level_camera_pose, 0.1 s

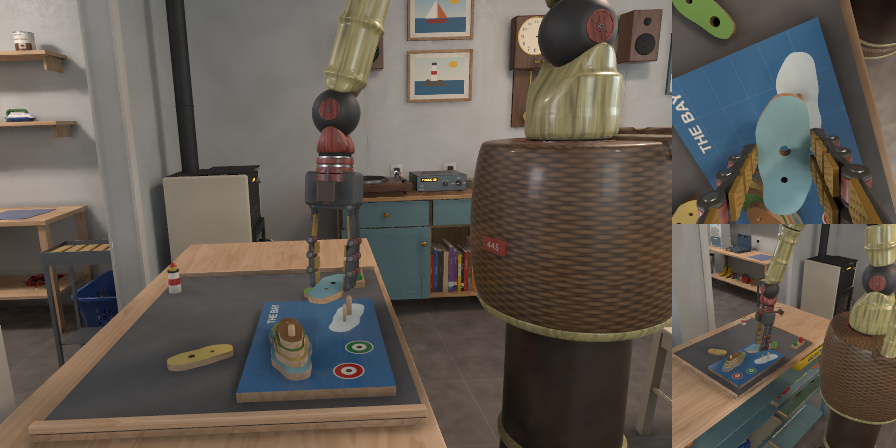R -15 261 787, -6 99 -14, 95 1 -30, 49. Base. Camera 368, -1 21 98, 100 3 0
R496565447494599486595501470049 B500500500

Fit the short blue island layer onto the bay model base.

R502568452496599487597501477038
